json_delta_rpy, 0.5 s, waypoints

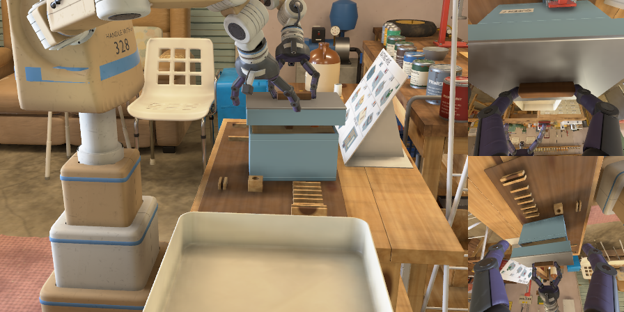R 467 -233 266, 15 52 -84, -96 28 0, 125, tips 0 -71 146, 0 70 146. L 534 5 229, 4 -57 -82, 100 7 0, 83, tips 0 51 146, 0 -49 147. Base. Camera 498 -1470 608, -8 93 -35, 100 8 0

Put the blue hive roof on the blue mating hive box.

{"right": {"position": {"x": 0.0, "y": 1.1, "z": 0.3}, "thumb": {"thumb_x": 0.0, "thumb_y": 0.5, "thumb_z": 0.0}, "index": {"index_x": 0.0, "index_y": 0.2, "index_z": -0.2}}, "left": {"position": {"x": 0.3, "y": -2.0, "z": -1.6}, "rotation": {"roll": -0.1, "pitch": -0.2, "yaw": -0.4}, "grip": 0.54, "thumb": {"thumb_x": 0.0, "thumb_y": -27.1, "thumb_z": -2.7}, "index": {"index_x": 0.0, "index_y": 38.0, "index_z": -7.0}}, "base": {"forward": 0.0, "left": 0.1, "turn_left": 0.0}}
